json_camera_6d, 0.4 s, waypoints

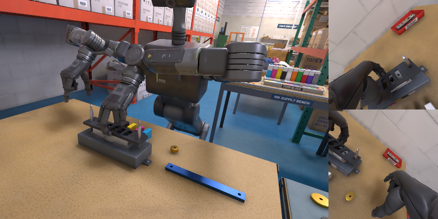R -335 -53 712, -9 92 38, -45 30 -84, 59, tips 15 -4 124, 15 96 126, 6 43 74, -10 40 66, -21 39 59. L -157 55 573, -9 93 37, 45 -29 84, 45, tips 15 -17 124, 24 -77 125, 7 -77 125, -10 -43 56, -22 -41 51. Base. Camera 1161, 9 -92 -38
{"right": {"position": [-0.335, -0.053, 0.712], "rotation": [0.886, 0.247, -0.392, -0.454, 0.298, -0.839], "gripper": 0.059, "thumb": [0.015, -0.004, 0.124], "index": [0.015, 0.096, 0.126], "middle": [0.006, 0.043, 0.074], "ring": [-0.010, 0.040, 0.066], "little": [-0.021, 0.039, 0.059]}, "left": {"position": [-0.157, 0.055, 0.573], "rotation": [-0.888, -0.239, 0.394, 0.452, -0.293, 0.842], "gripper": 0.045, "thumb": [0.015, -0.017, 0.124], "index": [0.024, -0.077, 0.125], "middle": [0.007, -0.077, 0.125], "ring": [-0.010, -0.043, 0.056], "little": [-0.022, -0.041, 0.051]}, "base": [0.000, 0.000, 0.000]}

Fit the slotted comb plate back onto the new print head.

{"right": {"position": [-0.335, -0.053, 0.712], "rotation": [0.886, 0.247, -0.392, -0.455, 0.298, -0.839], "gripper": 0.039, "thumb": [0.015, 0.008, 0.125], "index": [0.015, 0.086, 0.125], "middle": [0.006, 0.043, 0.075], "ring": [-0.010, 0.041, 0.066], "little": [-0.021, 0.038, 0.059]}, "left": {"position": [-0.157, 0.056, 0.573], "rotation": [-0.888, -0.239, 0.394, 0.453, -0.294, 0.842], "gripper": 0.051, "thumb": [0.015, -0.014, 0.124], "index": [0.024, -0.082, 0.125], "middle": [0.007, -0.081, 0.125], "ring": [-0.011, -0.043, 0.056], "little": [-0.021, -0.041, 0.051]}, "base": [0.000, 0.000, 0.000]}
